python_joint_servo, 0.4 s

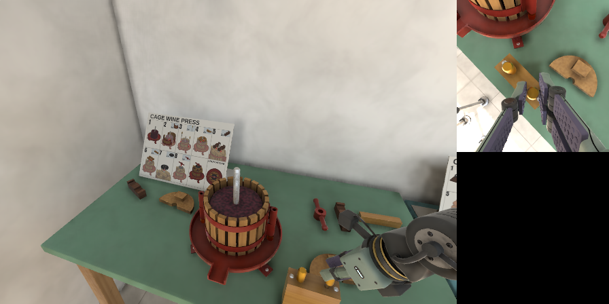R joints 105 97 -70 137 -66 73 -10, 553 -103 178, 31 30 -90, 70 -71 0, 17. Torso joints 612. Base. Camera 242 27 615, 82 26 -51, 30 -95 0
arm.servo_j([1.826, 1.689, -1.216, 2.393, -1.159, 1.280, -0.170])
arm.gripper.move(0.017)
torso.move(0.612)
base.move(0.000, 0.000, 0.000)

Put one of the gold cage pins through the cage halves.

arm.servo_j([1.804, 1.751, -1.066, 2.308, -1.015, 1.365, -0.170])
arm.gripper.move(0.000)
